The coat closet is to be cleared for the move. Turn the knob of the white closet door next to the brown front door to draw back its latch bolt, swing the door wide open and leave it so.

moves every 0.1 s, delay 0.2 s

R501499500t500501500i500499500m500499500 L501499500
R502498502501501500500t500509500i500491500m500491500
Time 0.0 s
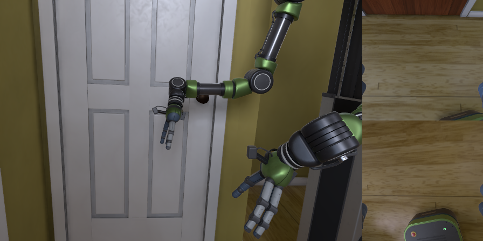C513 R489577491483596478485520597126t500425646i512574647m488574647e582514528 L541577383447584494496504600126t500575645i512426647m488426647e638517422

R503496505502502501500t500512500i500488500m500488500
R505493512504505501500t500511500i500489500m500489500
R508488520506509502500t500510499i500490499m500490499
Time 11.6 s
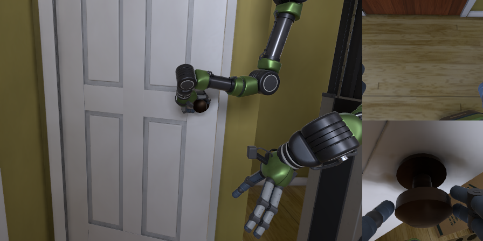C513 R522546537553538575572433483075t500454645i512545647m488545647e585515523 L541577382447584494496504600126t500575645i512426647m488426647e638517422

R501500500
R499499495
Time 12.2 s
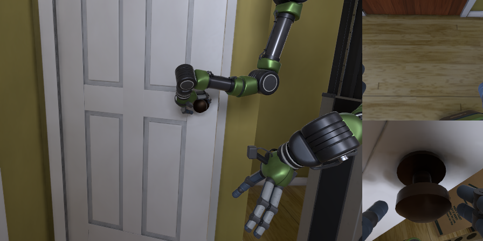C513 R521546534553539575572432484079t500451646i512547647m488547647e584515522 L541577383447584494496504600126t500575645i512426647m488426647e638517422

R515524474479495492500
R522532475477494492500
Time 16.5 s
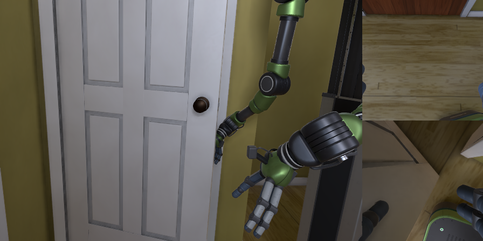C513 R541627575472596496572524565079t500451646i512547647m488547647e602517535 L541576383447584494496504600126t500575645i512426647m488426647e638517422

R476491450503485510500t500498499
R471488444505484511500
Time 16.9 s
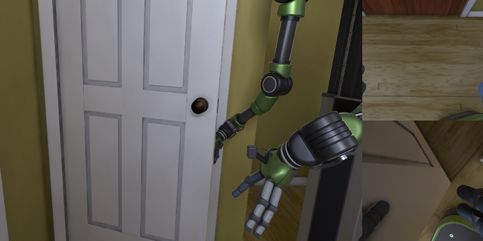C513 R535625562461592492559532574078t500452646i512547647m488547647e605517531 L541576383447584494496504600126t500575645i512426647m488426647e638517422

R461482439505485512500t500498500
R459481440505487511500
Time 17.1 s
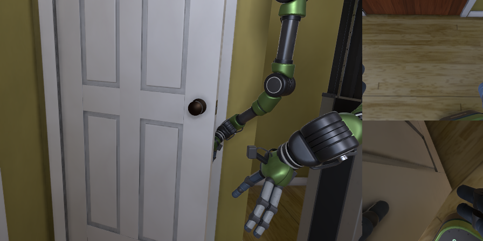C513 R530622552457590491550533580078t500452645i512547647m488547647e607517529 L541577382447584494496504600126t500575645i512426647m488426647e638517422

R457480442505488511500
R456479443505489510500
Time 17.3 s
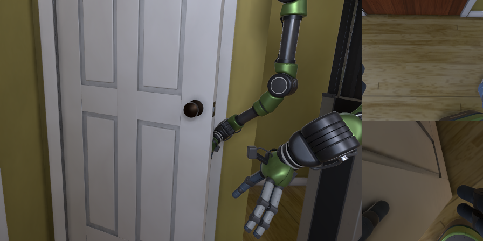C513 R525620544453588490543533584079t500452645i512547647m488547647e609517528 L541577382447584494496504600126t500575645i512426647m488426647e638517422

R454477445505490510500
R453475446505491510500t500498500
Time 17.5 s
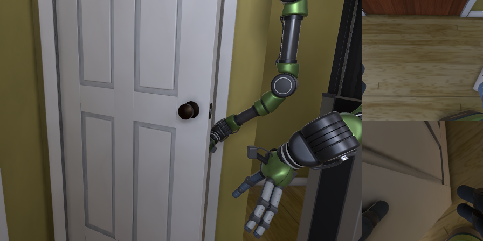C513 R518617535449585489536533587079t500451645i512547647m488547647e610517528 L541576383447584494496504600126t500575645i512426647m488426647e638517422

R452473448505493510500
R451471450504493510500
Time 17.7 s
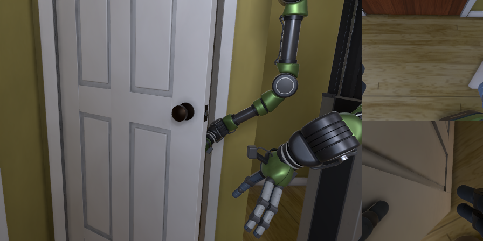C513 R511614526445583488529532590079t500451645i512547647m488547647e610517529 L541576383447584494496504600126t500575645i512426647m488426647e638517422

R450469453504494509500
R449468454504495508500
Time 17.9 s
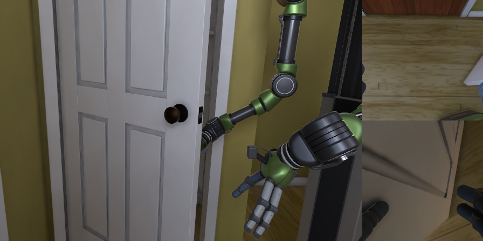C513 R502609515440579489522530593079t500451645i512547647m488547647e607517531 L541577383447584494496504600126t500575645i512426647m488426647e638517422

R448465456504496508500
R448463458504496508500
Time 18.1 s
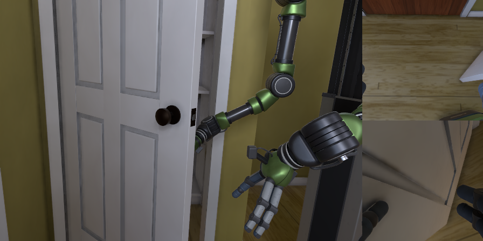C513 R494604507437577488518529594079t500451646i512547647m488547647e602517531 L541577382447584494496504600126t500575645i512426647m488426647e638517422

R448462460504497508500
R448461462504497507500
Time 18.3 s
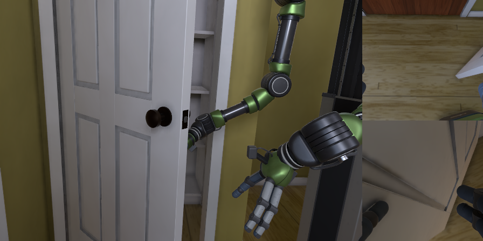C513 R486599500434574489514527595079t500451646i512547647m488547647e598517530 L541576383447584494496504600126t500575645i512426647m488426647e638517422

R448459464503498507500
R448457465503499507500
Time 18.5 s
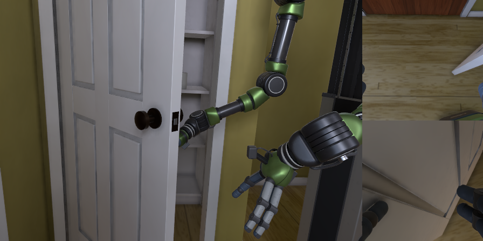C513 R478593493431572489512526596080t500451646i512547647m488547647e592516528 L541577382447584494496504600126t500575645i512426647m488426647e638517422

R449455467502499506500
R449454469503500506500
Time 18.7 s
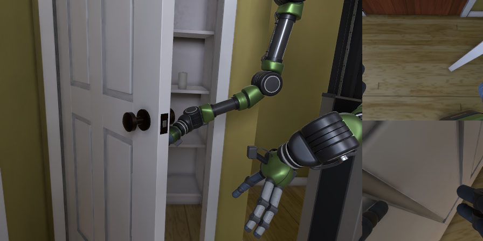C513 R471588488429570489510525596080t500451646i512547647m488547647e589516527 L541577382447584494496504600126t500575645i512426647m488426647e638517422

R450452471502500506500
R450451472502500506500
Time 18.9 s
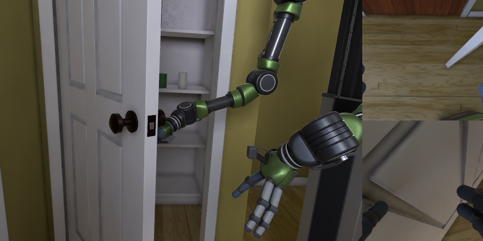C513 R463581482427567490509524597080t500451646i512547647m488547647e583515525 L541577382447584494496504600126t500575645i512426647m488426647e638517422

R451449473502500506500
R451448474502501506500
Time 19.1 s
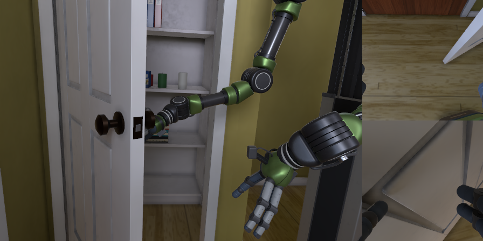C513 R453572476424564491508522597080t500450645i512547647m488547647e574512521 L541577382447584494496504600126t500575645i512426647m488426647e638517422

R452446475502501505500t500500499
R453445477501502505500
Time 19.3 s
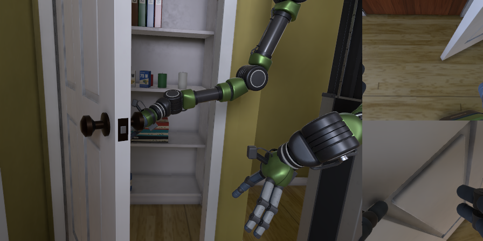C513 R447566473423563492507522597080t500450645i512547647m488547647e571510520 L541577382447584494496504600126t500575645i512426647m488426647e638517422

R454444478501502505500t500501500
R455444479501502505500t500500501
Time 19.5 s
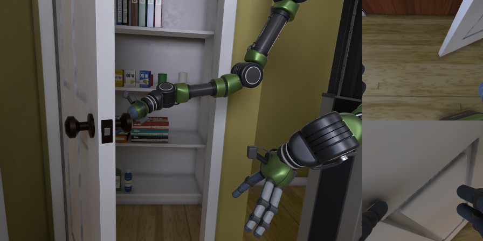C513 R439558468421560493507521598080t500450645i512547647m488547647e565507517 L541577382447584494496504600126t500575645i512426647m488426647e638517422

R456444480501501505500t500499501
R458445482501501504500
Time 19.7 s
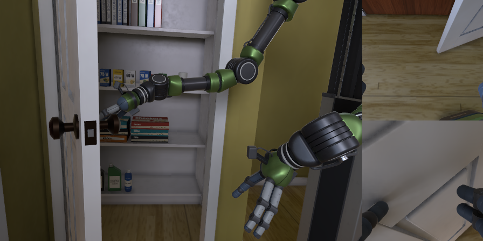C513 R432549464419558494507521598079t500451645i512547647m488547647e559503514 L541577382447584494496504600126t500575645i512426647m488426647e638517422

R461447484501501504500
R465450485501502504500
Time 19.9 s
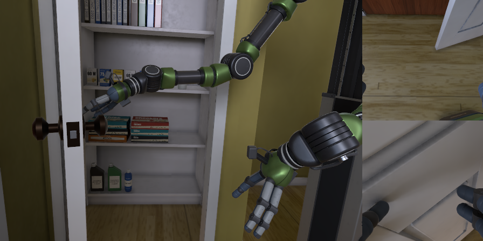C513 R425541460417556495508520598079t500452646i512547647m488547647e552499511 L541577382447584494496504600126t500575645i512426647m488426647e638517422

R469453487
R472457488500501503500
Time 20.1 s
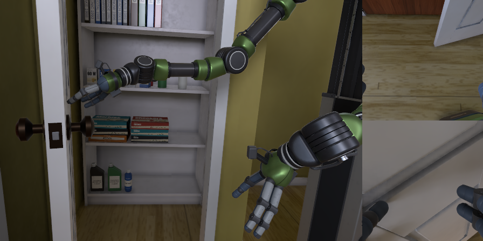C513 R416530457416554496508520598080t500451646i512547647m488547647e544491507 L541577382447584494496504600126t500575645i512426647m488426647e638517422

R475460490500501503500
R477463491
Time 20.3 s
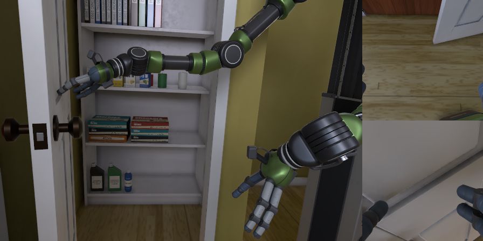C513 R412525455415552497508520598080t500451646i512547647m488547647e542488506 L541577382447584494496504600126t500575645i512426647m488426647e638517422

R479466492500501502500
R481468493501501502500
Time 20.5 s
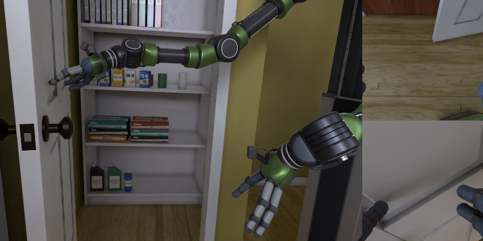C513 R407517452414551497508520598080t500451646i512547647m488547647e536481503 L541577382447584494496504600126t500575645i512426647m488426647e638517422

R483470494501501502500t500501500
R484471494
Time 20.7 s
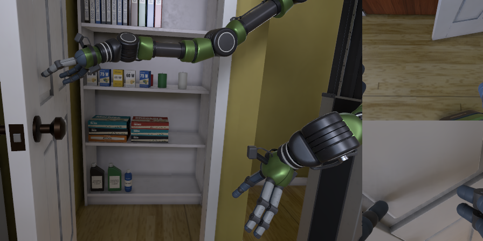C513 R403512451413550497509520598080t500451646i512547647m488547647e533476501 L541577382447584494496504600126t500575645i512426647m488426647e638517422

R486473495500501502500
R488475495
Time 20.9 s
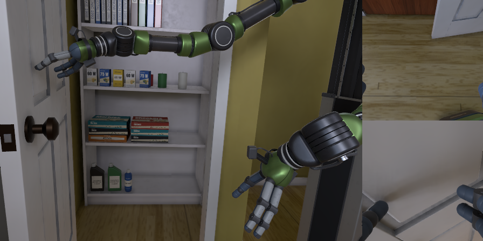C513 R401508450413549498509519598080t500451646i512547647m488547647e531473501 L541577382447584494496504600126t500575645i512426647m488426647e638517422

R491481497t500499500
R495486498
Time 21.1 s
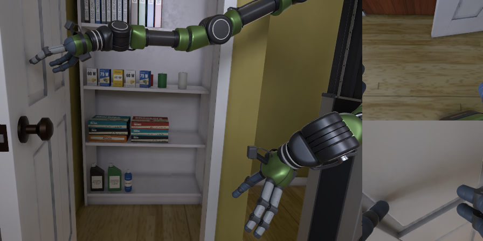C513 R398504449413548499509519598079t500452646i512547647m488547647e528468499 L541577382447584494496504600126t500575645i512426647m488426647e638517422

R499491500
hold
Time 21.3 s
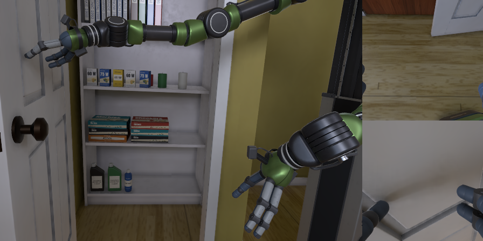C513 R396501448412548499509520598079t500452646i512547647m488547647e526463498 L541577382447584494496504600126t500575645i512426647m488426647e638517422

R503497501
hold
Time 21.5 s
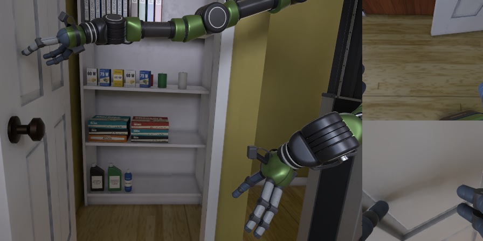C513 R395499447412548499509520598079t500451646i512547647m488547647e525459498 L541577382447584494496504600126t500575645i512426647m488426647e638517422

hold
hold
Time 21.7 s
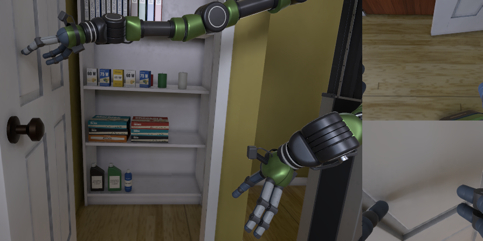C513 R395499447412548499509520598079t500451646i512547647m488547647e525459498 L541577382447584494496504600126t500575645i512426647m488426647e638517422

hold
hold
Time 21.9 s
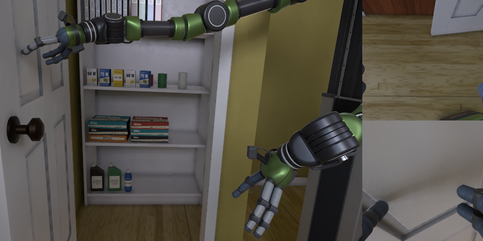C513 R395499447412548499509520598079t500451646i512547647m488547647e524459498 L541577382447584494496504600126t500575645i512426647m488426647e638517422

R508499502t500495500i500505500m500505500
R515501505t500487500i500513500m500513500
R528504510500500499500t500486500i500515500m500515500
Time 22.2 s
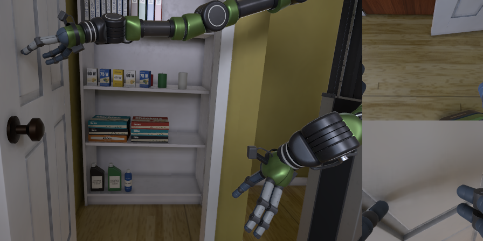C513 R395499447412548499509520598080t500451646i512548647m488547647e524459498 L541577382447584494496504600126t500575645i512426647m488426647e638517422

R539507515
R552509520500500498500
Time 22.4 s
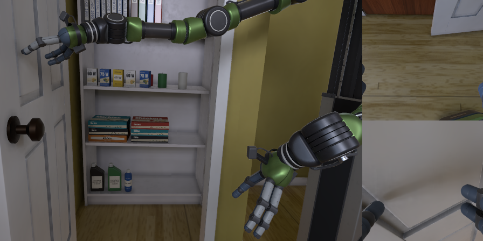C513 R398500448412548499509520598100t500441646i512558647m488558647e528468499 L541577382447584494496504600126t500575645i512426647m488426647e638517422

R560511522500500497500
R563511523
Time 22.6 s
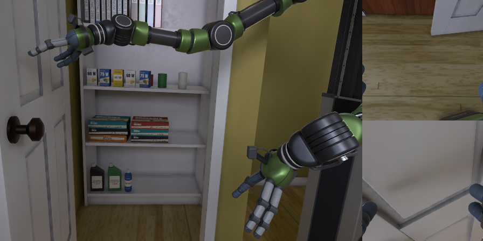C513 R405502451413549499509519598109t500437646i512563647m488562647e535480502 L541577382447584494496504600126t500575645i512426647m488426647e638517422

R560511522500501497500
R548509517
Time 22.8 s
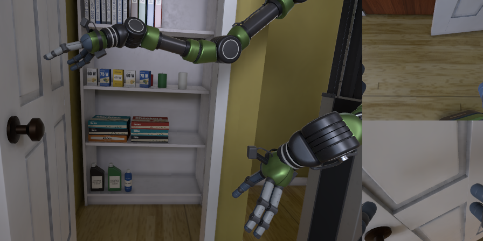C513 R412503454414550498509519598109t500436646i512563647m488563647e540485504 L541576382447584494496504600126t500575645i512426647m488426647e638517422

R535506512
R520503507500500499500
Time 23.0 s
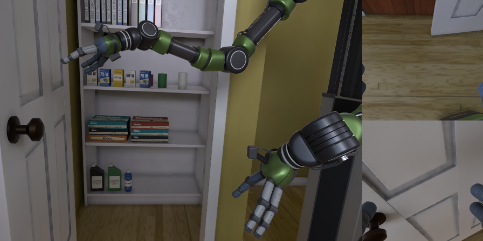C513 R421505458414552499510519598109t500436646i512563647m488563647e548494507 L541576383447584494496504600126t500575645i512426647m488426647e638517422

hold
hold
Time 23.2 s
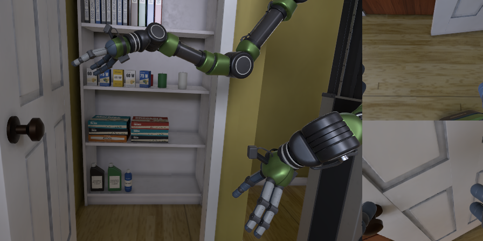C513 R427506460415552499511519598109t500436646i512563647m488563647e555500510 L541576382447584494496504600126t500575645i512426647m488426647e638517422

hold
hold
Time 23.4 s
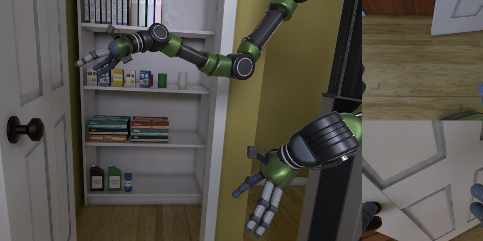C513 R428507460415553499511519598109t500436646i512563647m488563647e555500510 L541577382447584494496504600126t500575645i512426647m488426647e638517422

hold
hold
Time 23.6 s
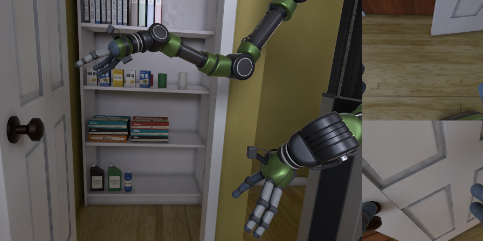C513 R428507460415553499511519598109t500436646i512563647m488563647e555500510 L541577382447584494496504600126t500575645i512426647m488426647e638517422

hold
R501498501
hold
